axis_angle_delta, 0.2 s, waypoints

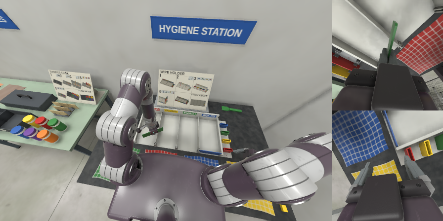R 229 -397 134, 9 42 -90, 98 -21 0, 92. L 332 157 119, -1 0 -100, -86 -51 0, 7. Base. Camera 13 10 875, 57 9 -82, 16 -99 0

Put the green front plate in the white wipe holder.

left position: -1.3 -2.8 -0.1; rotation: 0.01 0.00 -1.00 7.8; gripper: 0.0
base: 0.0 0.0 0.0
